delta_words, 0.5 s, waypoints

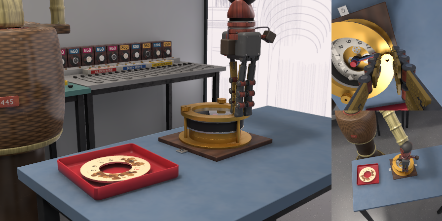R 175 226 979, 0 100 0, 44 0 -90, 22. Camera 334, 0 23 97, 100 1 0

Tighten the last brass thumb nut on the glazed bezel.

R left 1 down 1 near 1 cw 8 close 10
